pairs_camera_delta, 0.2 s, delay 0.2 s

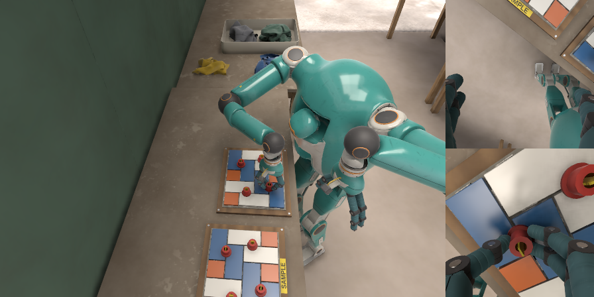R 181 144 1166, 5 69 72, -84 -36 40, 18, tips 0 -18 145, 12 17 147, -12 17 146. L 315 149 822, 5 69 72, -46 -62 63, 126, tips 0 75 145, 12 -74 147, -12 -74 147. Base. Camera 995, -5 -69 -72

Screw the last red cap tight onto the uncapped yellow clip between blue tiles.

R: position x=+0 y=+1 z=+1 rotation rx=+0.1 ry=+1.4 rz=+1.4 grip=-2 thumb thumb_x=+0 thumb_y=-1 thumb_z=+0 index index_x=+0 index_y=+1 index_z=+0 middle middle_x=+0 middle_y=+1 middle_z=+0 | L: position x=+0 y=+0 z=+0 | base forward=+0 left=+0 turn_left=+0.0
